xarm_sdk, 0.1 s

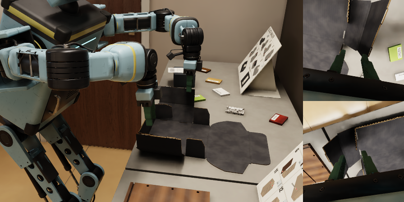R 456 -109 145, 12 3 -99, -10 99 2, 40. L 519 203 147, 2 -2 -100, -11 99 -2, 40. Base. Camera 762 -1033 669, -28 86 -43, 95 32 1
right.set_servo_cartesian([455.8, -108.6, 144.9, 178.7, 7.2, -174.3])
right.set_gripper_position(309)
left.set_servo_cartesian([519.0, 203.1, 147.2, -178.9, 0.8, -173.7])
left.set_gripper_position(309)
base.move(0.0, 0.0, 0.0)

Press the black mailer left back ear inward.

right.set_servo_cartesian([421.4, -80.8, 137.6, 179.4, 3.6, -174.3])
left.set_servo_cartesian([554.9, 192.1, 142.1, -179.2, -6.8, -173.6])
base.move(0.1, 0.1, 0.0)
